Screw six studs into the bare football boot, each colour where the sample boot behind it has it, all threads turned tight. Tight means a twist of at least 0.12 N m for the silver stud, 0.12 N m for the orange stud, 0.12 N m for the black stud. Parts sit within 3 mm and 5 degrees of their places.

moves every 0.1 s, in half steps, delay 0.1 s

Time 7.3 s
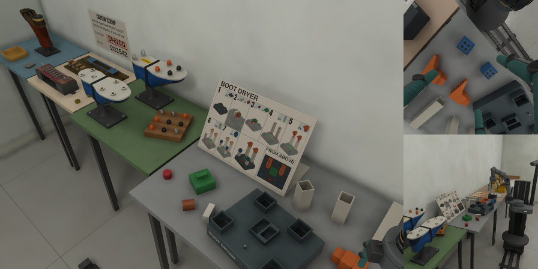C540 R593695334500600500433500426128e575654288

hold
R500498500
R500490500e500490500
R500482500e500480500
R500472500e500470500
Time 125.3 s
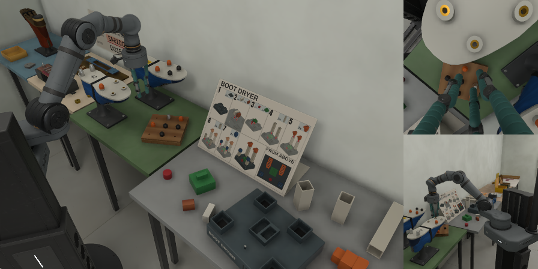C540 R424700559500600499421501562035e393610511

R529592480502420500500
R525588483500422502500
R520576488500434500500
R516562491502452500500
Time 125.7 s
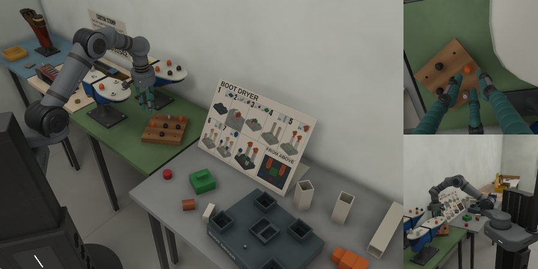C540 R429720556500600499400500507035e400619512

R509544492502474500500
R504528497
R500514502
hold
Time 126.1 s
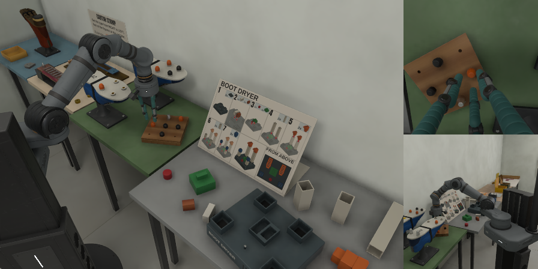C540 R431729554500600500400500491035e403624512

hold
hold
hold
R498510498
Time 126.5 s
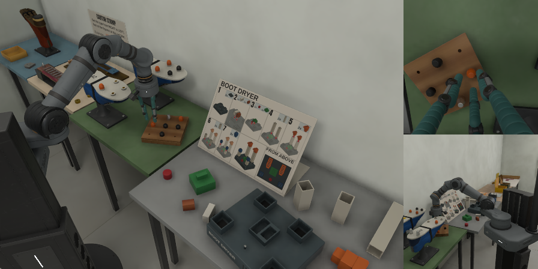C540 R431729554500600500400500491035e403624513

R498520498
R498528498
R500528498
R500526498
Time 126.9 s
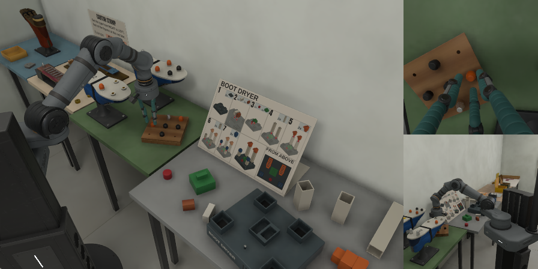C540 R431734554500600500400500491035e403626513

R500520500
R498516500
R500512500500500500484
R500506500
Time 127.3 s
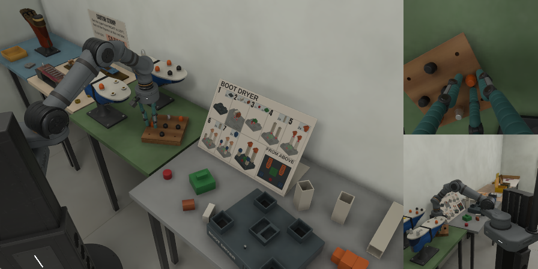C540 R431738554500600500400500491034e404628514

R500502500
hold
hold
hold
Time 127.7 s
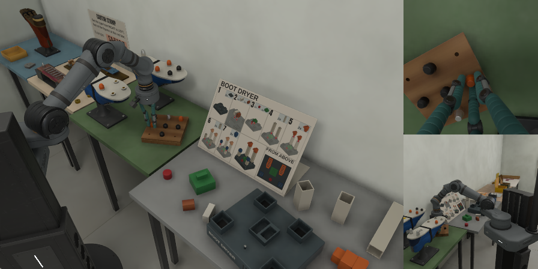C540 R431738554500600500400500491022e404629515

R500488500500500500496
R500472500
R498452500500496500500
R495438503500490500500
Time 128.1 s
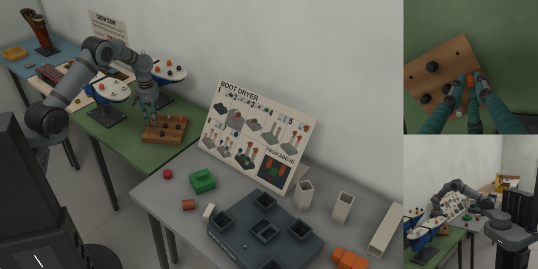C540 R431734554500600500400500491022e404627514

R491420506498470500500e480464482
R487406507498448500500
R487396507498438500500
R485392507498436500500
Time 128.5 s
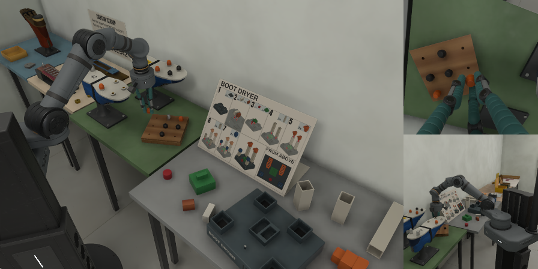C540 R428716555501600501407501464022e400619510

R485394509498436500500
R484394509498436502500
R480394512498436502500
R471398516498436500500
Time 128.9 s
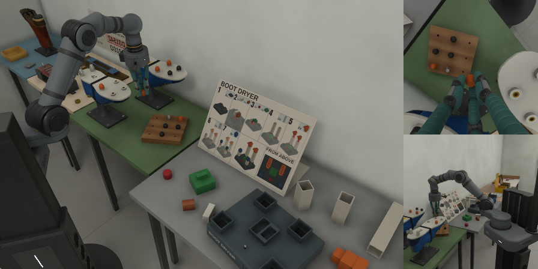C540 R425692557500600501434501425022e394609507

R449420529498436500500
R427446541498436500500
R412474548498436500500
R408492549498438500500
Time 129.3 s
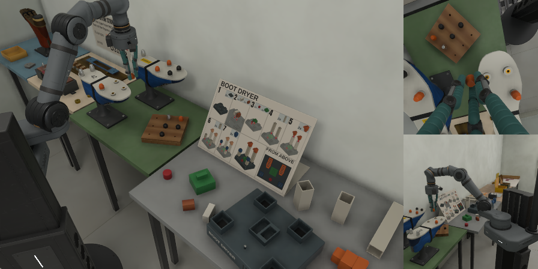C540 R413677563500600500476500403022e387605510

R419500545500438500500
R434500536500438500500e471506520
R450500526500446502500
R467500519500458502500
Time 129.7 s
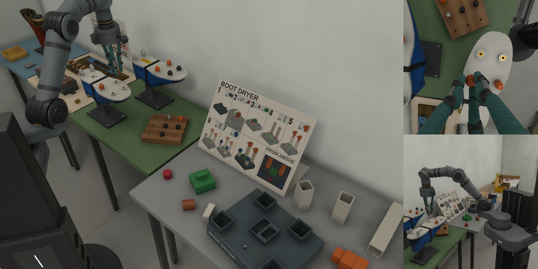C540 R396676572501600500523499403022e378604515

R482500510500476502500
hold
R500500500
hold
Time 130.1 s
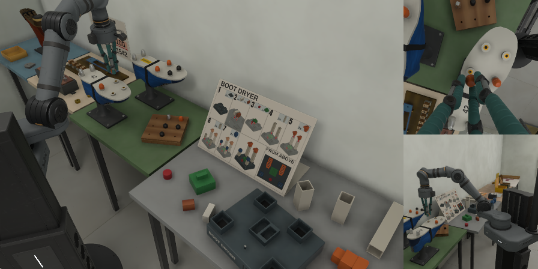C540 R392676574500600500537500407022e376605517

R500502500500500500500
R500510500500492500500
R500518500500486500500
R500524500500484500500
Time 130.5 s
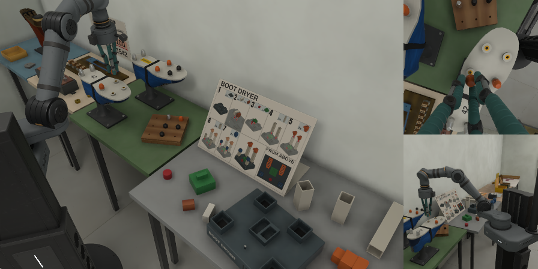C540 R392678574500600500541500409022e376605517

R500528500500482500500
R500528502500482500500
R500524502502484500500
R498520500500490500500
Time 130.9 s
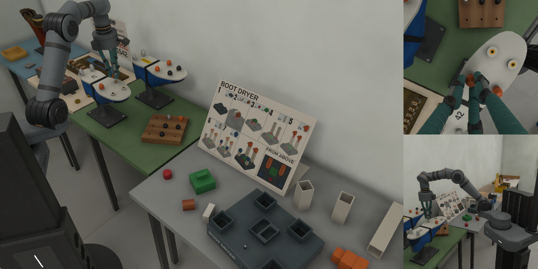C540 R393684574500600500552500415022e377606517

R500516498
R500512500500500500500
R500508500
R500504500
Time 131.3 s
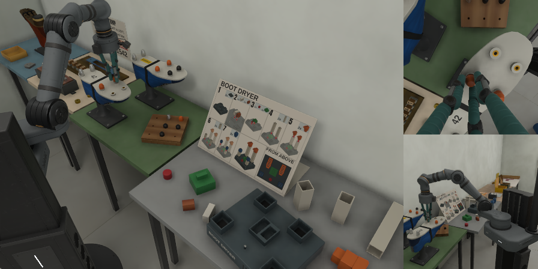C540 R392687574500600500555500416022e377607517

hold
hold
R500504500500536500500
R500504500500574500500
R500504500500594500500
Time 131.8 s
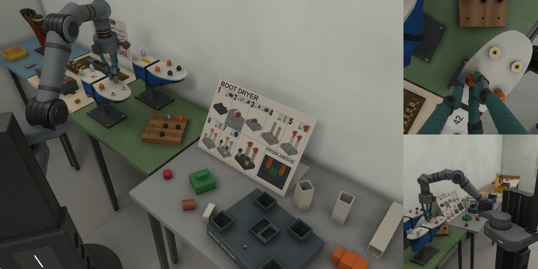C540 R392687574500600500546500411022e377607517

R500504500500604500500
R500504500500608498500e502506498
R500504500500608498500
R500504500500608500500
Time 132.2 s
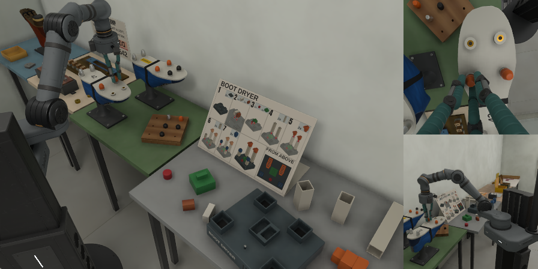C540 R392687574500600500474500404022e377607517

R500504500500608500500
R500504500500610498500
R500502500500610498500
R500502500502608498500
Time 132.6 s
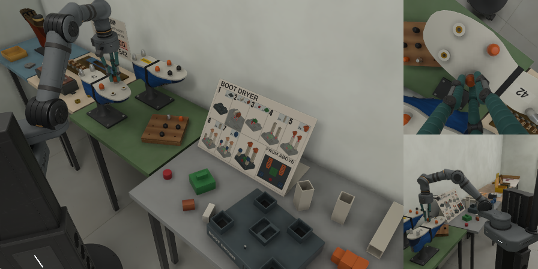C540 R392687574500600500412500452022e377607518

R500502500502608498500e502502498
R500502500500608500500
R500502500500608500500
R500502500500608500500
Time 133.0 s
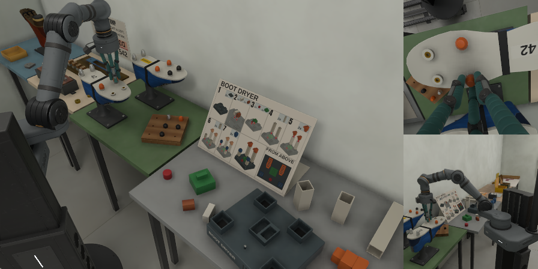C540 R392687574500600500405500531022e377607518

R500502500502608500500
R500502500502606498500
R500502500500606498500e500504500
R500502500500608498500
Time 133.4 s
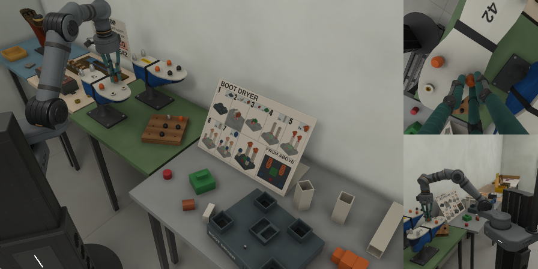C540 R392687574500600500456500590022e377606517

R500502500500608498500
R500502500500608498500
R500502500500606498500
R500502500500608498500
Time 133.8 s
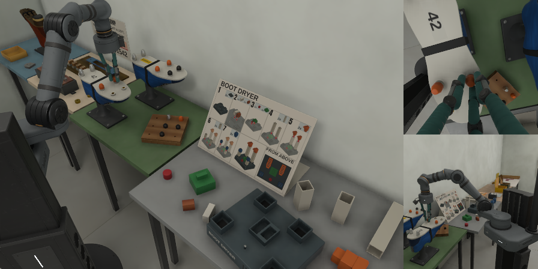C540 R392687574500600500535500594022e377606518

R500502500500608498500e500502498
R500502500500606498500
R500502500500608498500
R500502500500608498500
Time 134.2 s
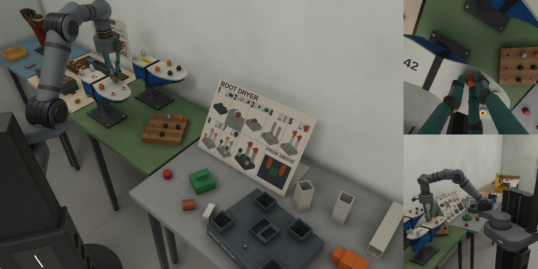C540 R392687574499600500592501540022e377606518

R500502500500604498500
R500502500500586498500
R500502500500564498500e500504500
R500502500500536498500
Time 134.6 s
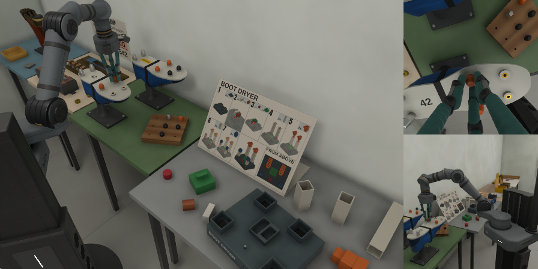C540 R392687574500600500595500468022e376605518

hold
R500502500500502500500
hold
R500502500500500500510
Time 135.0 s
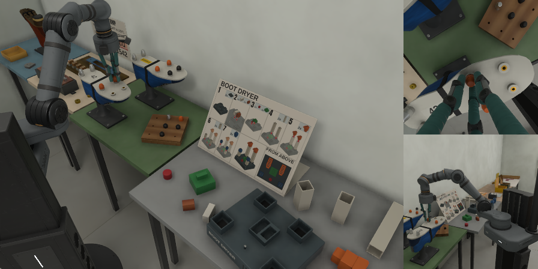C540 R392687574500600500588500452022e377606517

R500502500500498500508
hold
hold
R502498500500494500500
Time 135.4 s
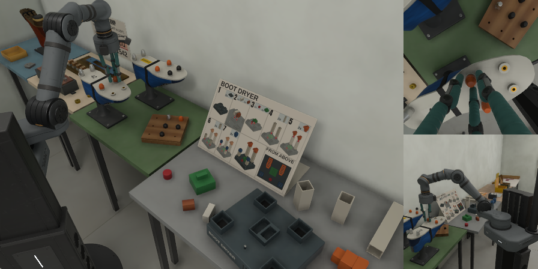C540 R392688574500600500588500453030e377606518

R502498500500464500500
R500500500500430500500
R498500500500408500500
R500500500500398500500
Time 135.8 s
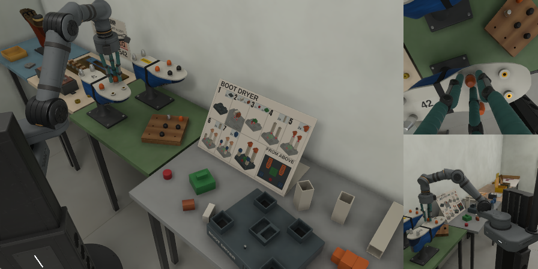C540 R392687574500600500598500478030e377606517

R500500500500394500500
R500500500500392500500
R500500500498390500500e502506502
R500500502498392500500
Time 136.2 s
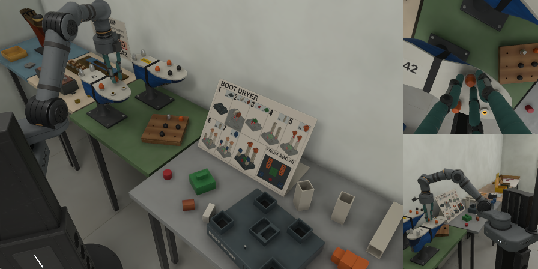C540 R392687574500600500585500553030e376605517

R500500500500392502500
R500500500500392502500
R500500500500392500500
R500500500500392500500
